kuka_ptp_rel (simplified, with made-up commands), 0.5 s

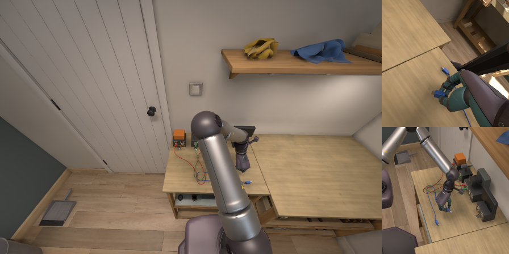R joints -23 56 -50 102 30 57 124, 453 -143 69, 28 4 -96, -90 -34 -27, 6, tips 15 35 124, 24 57 126, 6 56 126, -11 43 56, -22 42 51. Torso joints 691. Base. Camera 25 156 801, 73 2 -69, 3 -100 0

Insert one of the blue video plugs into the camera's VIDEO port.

PTP_REL {A1 11.64, A2 -6.37, A3 10.96, A4 2.03, A5 7.67, A6 -7.57, A7 -21.52}
GRIP(0.0)
